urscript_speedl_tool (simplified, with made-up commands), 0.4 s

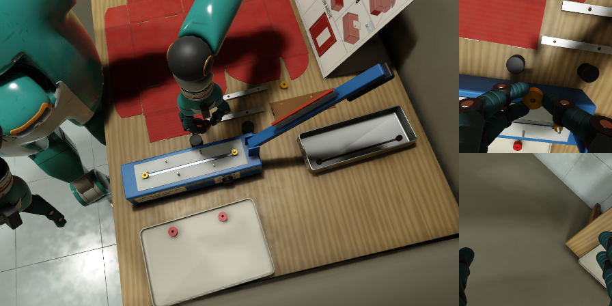R -361 543 50, -23 88 -42, 52 48 71, 126, tips 0 -75 146, 12 74 147, -12 74 147. L -84 706 332, 1 100 -1, 95 0 32, 11, tips 0 15 144, 12 -14 146, -12 -13 146. Base. Camera 829, -4 94 34, 100 5 0

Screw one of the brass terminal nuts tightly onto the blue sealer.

right: speedl(in_tool([0.000, 0.000, 0.000, 0.00, 0.00, 0.00]), a=5)
right: rq_move(0)
right: set_thumb([0.000, 0.000, 0.000])
right: set_index([0.000, 0.000, 0.000])
right: set_middle([0.000, 0.000, 0.000])
left: speedl(in_tool([-0.078, -0.213, -0.006, 0.00, -0.01, -0.02]), a=5)
left: rq_move(255)
left: set_thumb([0.000, 0.000, 0.000])
left: set_index([0.000, 0.000, 0.000])
left: set_middle([0.000, 0.000, 0.000])
set_base([0.000, 0.000, 0.000])
